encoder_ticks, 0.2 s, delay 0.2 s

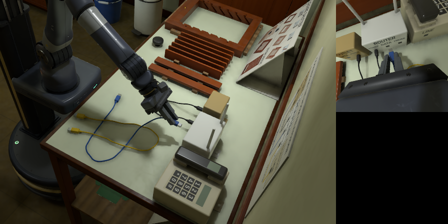R joints 10 26 91 22 19 -28, 633 -71 88, 72 0 -69, 0 -100 0, 14. Torso joints 324. Base. Camera 864 -737 923, -23 62 -75, 88 46 10
2160,2340,3081,2298,2264,1731,14,324,0,0,2048

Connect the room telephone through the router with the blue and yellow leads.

2149,2363,3077,2298,2244,1737,0,324,0,0,2048
